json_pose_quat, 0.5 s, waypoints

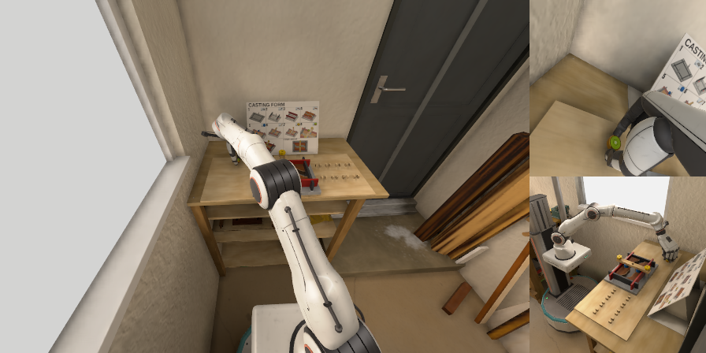R 837 271 32, 0 0 -100, 97 -25 0, 12, tips 22 41 176, 22 88 178, 9 62 105, -14 57 93, -30 55 84. Camera 27 154 601, 76 -3 -65, -4 -100 0
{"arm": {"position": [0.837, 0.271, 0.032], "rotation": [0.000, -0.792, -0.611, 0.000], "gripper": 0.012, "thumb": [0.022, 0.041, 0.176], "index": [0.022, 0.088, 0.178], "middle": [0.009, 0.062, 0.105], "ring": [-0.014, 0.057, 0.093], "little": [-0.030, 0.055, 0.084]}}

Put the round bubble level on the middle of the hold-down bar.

{"arm": {"position": [0.837, 0.271, 0.046], "gripper": 0.000, "thumb": [0.023, 0.053, 0.173], "index": [0.023, 0.077, 0.175], "middle": [0.009, 0.061, 0.096], "ring": [-0.014, 0.057, 0.085], "little": [-0.029, 0.057, 0.077]}}
